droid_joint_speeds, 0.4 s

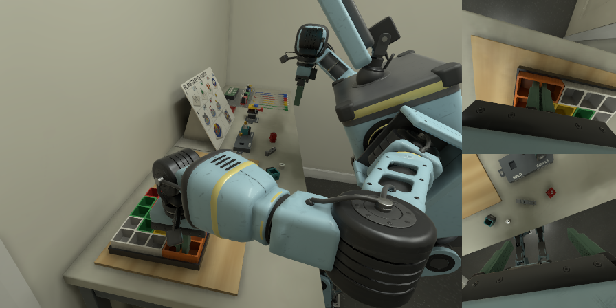R joints 152 43 -81 129 -55 98 -90, 330 -157 1039, 0 0 -100, 0 -100 0, 110. L joints 141 74 -114 97 94 -83 121, 488 482 836, 0 0 -100, 99 17 0, 3. Torso joints 320. Base. Camera 297 796 1290, 25 -83 -49, -94 -32 6

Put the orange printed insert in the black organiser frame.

[0.00, 0.00, 0.00, 0.00, 0.00, 0.00, 0.00, 0.00, 0.00, 0.00, 0.00, 0.01, -0.01, 0.00, 0.01, 0.79, 0.000, 0.000, 0.000, 0.000]
